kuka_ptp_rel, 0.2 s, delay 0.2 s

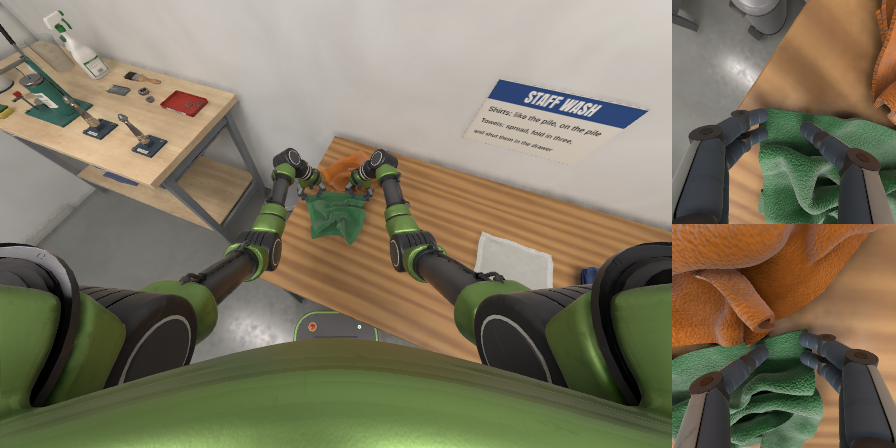R joints -6 29 60 37 -78 105, 653 -102 843, -1 -2 -100, -23 -97 2, 33, tips 0 -26 145, 12 24 146, -12 25 146. L joints -5 30 60 37 -80 102, 653 104 844, 0 3 -100, 18 -98 -3, 35, tips 0 27 145, 12 -26 146, -12 -25 146. Torso joints 678. Base. Head 0 63. Camera 99 0 1663, 45 0 -89, 0 -100 0

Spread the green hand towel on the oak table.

R: PTP_REL {A1 -0.01, A2 0.19, A3 -0.59, A4 0.05, A5 0.30, A6 -0.23}
R: GRIP(34.3)
L: PTP_REL {A1 0.00, A2 0.14, A3 -0.45, A4 0.04, A5 0.23, A6 -0.18}
L: GRIP(34.8)
L: SET_thumb({thumb_x 0.0, thumb_y -0.4, thumb_z 1.0})
